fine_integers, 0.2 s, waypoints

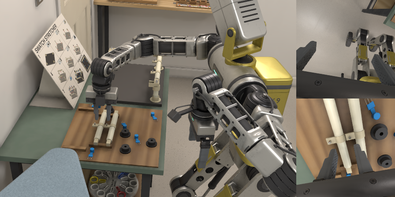R 502 -81 82, -1 0 -100, -98 19 1, 33. L 239 296 223, 0 0 -100, 0 -100 0, 110. Base. Camera 508 1121 920, -12 -84 -53, -99 11 5
50163,-8128,8165,19940,-24146,-113,3303,23909,29557,22323,-31412,-18,-4,11000,0,0,0

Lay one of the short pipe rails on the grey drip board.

51387,-6770,6765,20024,-24187,-87,3303,23903,29548,22320,-31426,-19,6,11000,-1,-2,0
